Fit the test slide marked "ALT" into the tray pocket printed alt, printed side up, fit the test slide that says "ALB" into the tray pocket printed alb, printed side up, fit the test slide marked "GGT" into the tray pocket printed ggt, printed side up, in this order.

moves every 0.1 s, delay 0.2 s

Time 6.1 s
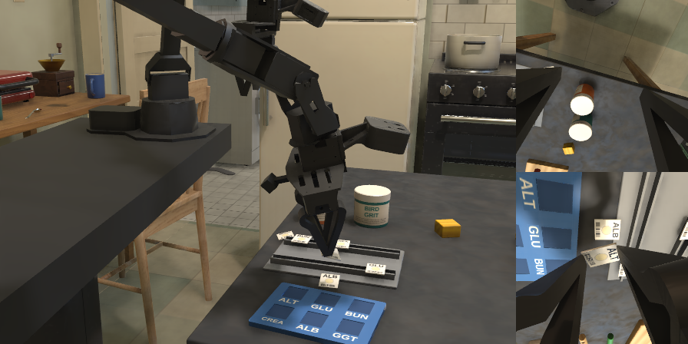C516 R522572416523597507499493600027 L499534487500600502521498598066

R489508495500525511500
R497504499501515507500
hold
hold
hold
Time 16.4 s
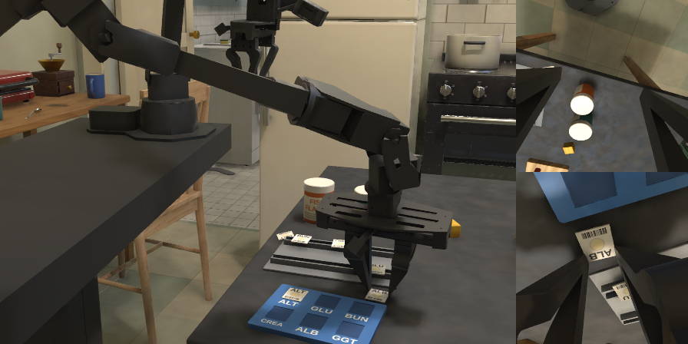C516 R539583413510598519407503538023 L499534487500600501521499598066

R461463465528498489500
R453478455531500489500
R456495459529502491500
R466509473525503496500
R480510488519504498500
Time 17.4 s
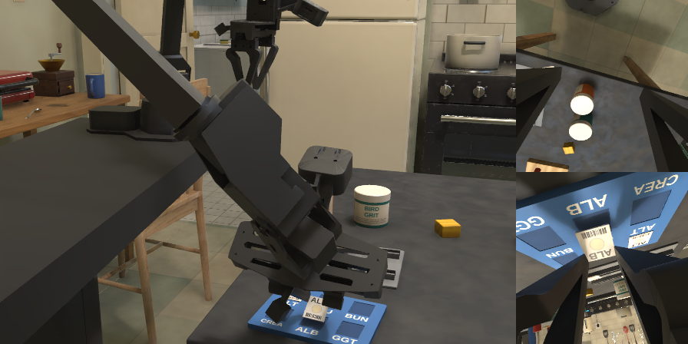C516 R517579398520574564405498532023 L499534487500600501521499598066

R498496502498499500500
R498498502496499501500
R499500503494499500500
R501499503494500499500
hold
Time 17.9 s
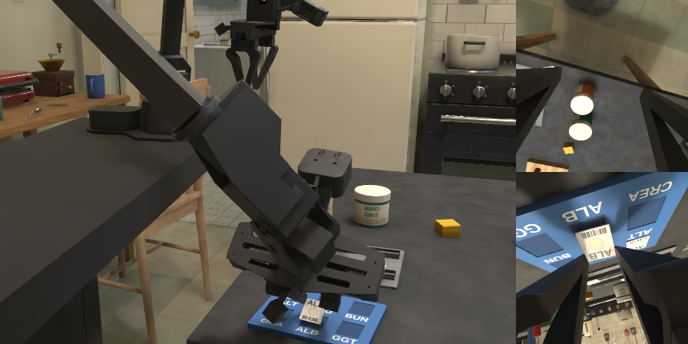C516 R516580398518576562405496532024 L499534487500600501521499598066

hold
hold
hold
R507492499498500496509
R510492497497501494500
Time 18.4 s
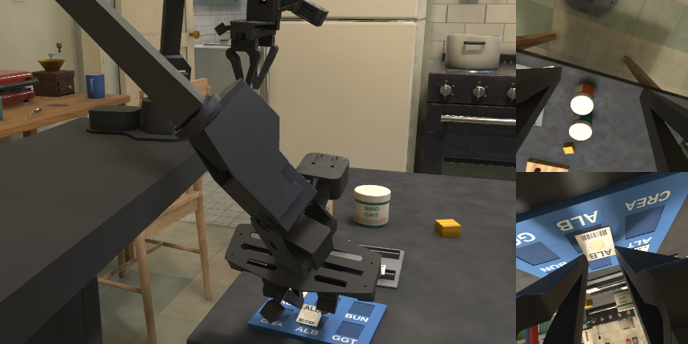C516 R516582398517579559405497532024 L499534487500600501521499598066

R510492496
R507491496499500496500
R504491496500500498500
R504491494501500499500
hold
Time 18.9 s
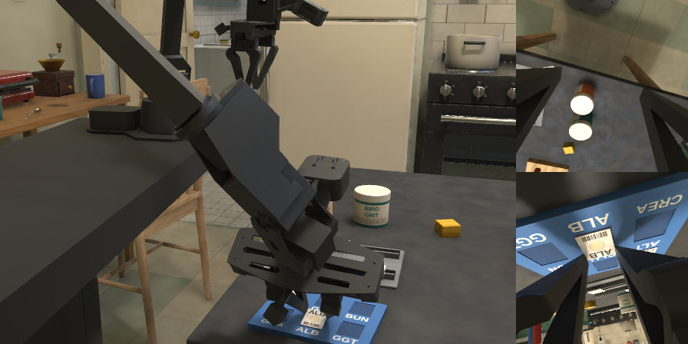C516 R517582397520580557405500532024 L499534487500600501521499598066

hold
hold
R505491499
R505491499500501498510
R505491499500501498508
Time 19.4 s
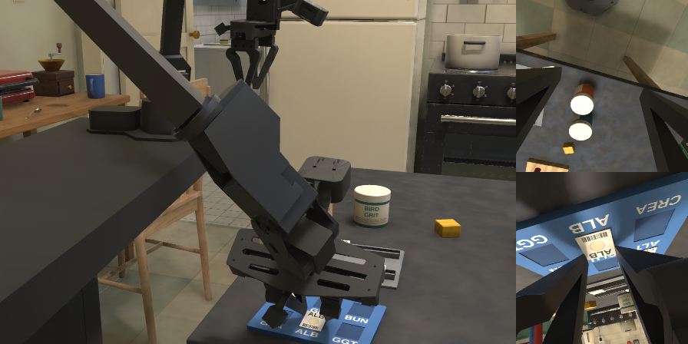C516 R516582396519580557405499532024 L499534487500600501521499598066

hold
hold
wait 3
R507477505500498496500
R507464513499496494503
R506450530498492493500
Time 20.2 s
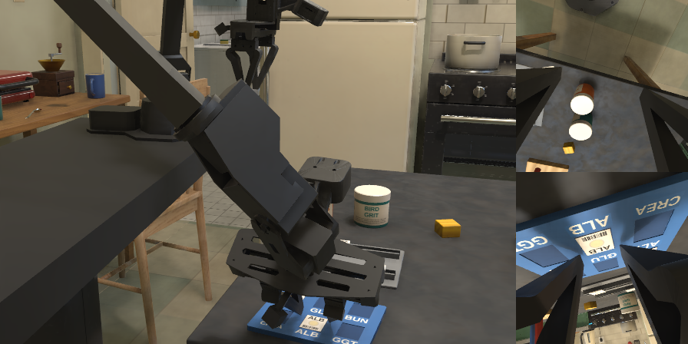C516 R516582396518580557406499533032 L499534487500600501521499598066

R504443549496488491500
R501452564495485492500
R498465572494484493503
R498475574495484493500
R498481573495485493500
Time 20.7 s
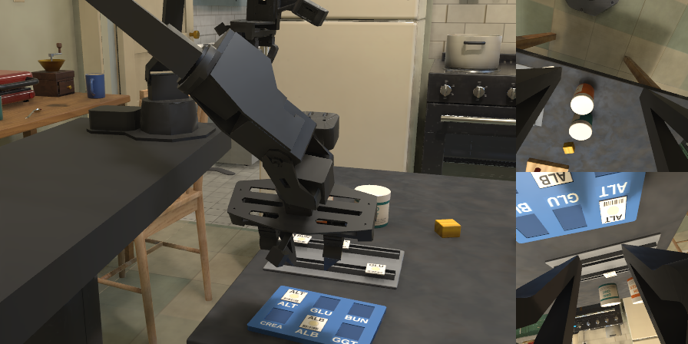C516 R515572410514583554402502522038 L499534487500600501521499598066

R498491573495485494500
R497497573495485494500
R497505573495485494500
R497512569495485494500
R498516555496486495500
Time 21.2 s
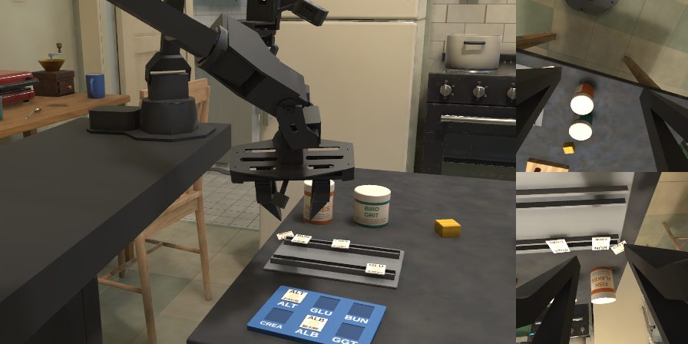C516 R513569439509586550400509501038 L499534487500600501521499598066

R501515538497489495500
R504508521
R506500510500497497500
hold
hold
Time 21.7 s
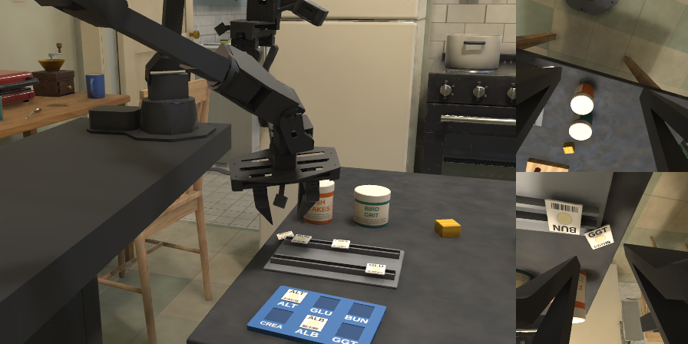C516 R511578456504589545402513485038 L499534487500600501521499598066

R503498505500499495495
R501505507499498492500
R503506508500499492500
R503506507501499494500
R506503504
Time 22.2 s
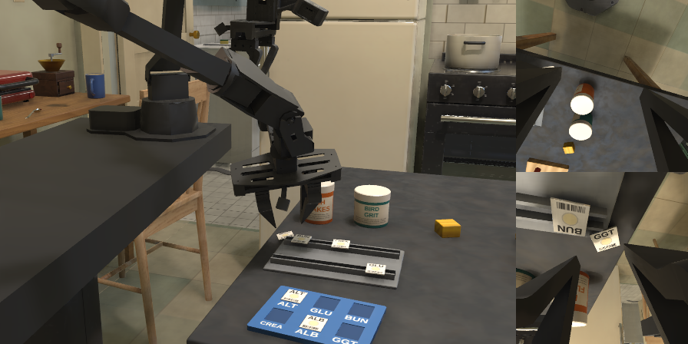C516 R512579457508589545403517484038 L499534487500600501521499598066

R507503502
R506501501
hold
hold
hold
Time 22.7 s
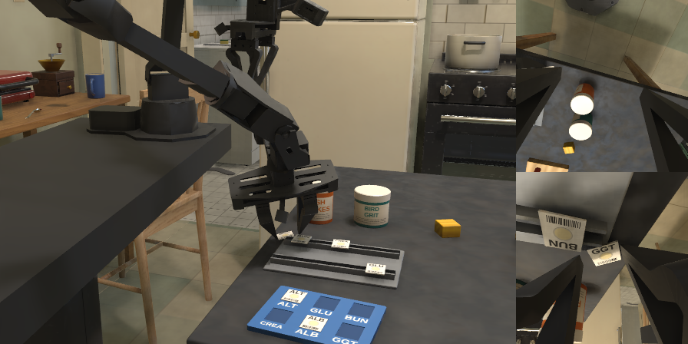C516 R512584457510589544403519482033 L499534487500600501521499598066

hold
hold
R506491503502501498467
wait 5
R507475503502501497500
R508460503503501496500
R508451498502502496500
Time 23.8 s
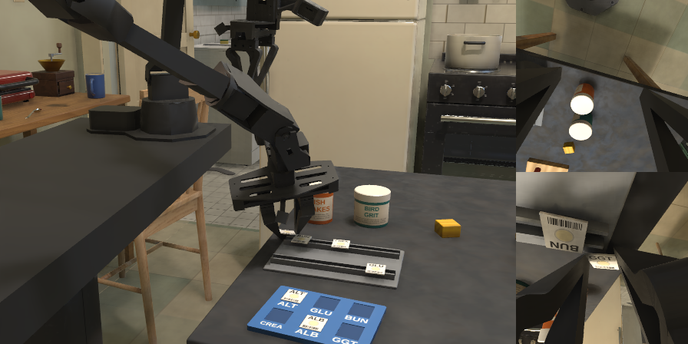C516 R512584457510589544403519483022 L499534487500600501521499598066

R510443491501504496500
R512442474497508498500
R514446455494512501500
R517451440492514502500
R521457431492515502500
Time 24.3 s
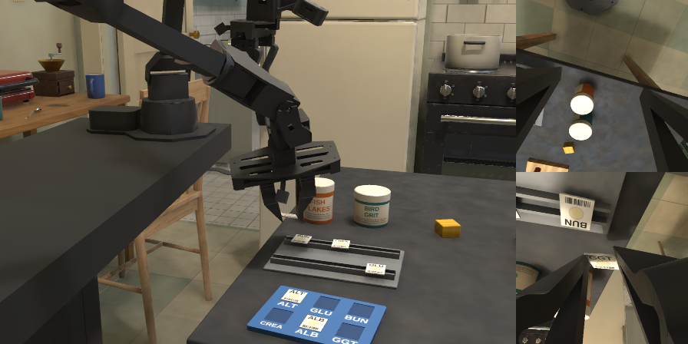C516 R512575455511590542403518486022 L499534487500600501521499598066

R522465427491515501500
R522471427491515501500
R520477428491514501500
R518483428491514502500
R518494427491514503500
